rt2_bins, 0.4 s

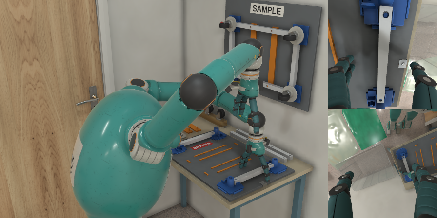R 366 -243 1191, 0 0 -100, 0 100 0, 126, tips 0 -75 146, 12 74 147, -12 74 147. L 518 -22 840, 2 -5 -100, 35 -93 5, 126, tips 0 73 146, 12 -71 147, -12 -72 147. Base. Camera -112 -1285 1691, 17 91 -38, 98 -20 -3

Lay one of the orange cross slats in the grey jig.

0 128 128 128 128 128 128 0 128 128 128 128 128 128 128 128 128 119 157 150 128 128 146 65 128 120 128 128 139 128 128 139 128 128 128 128
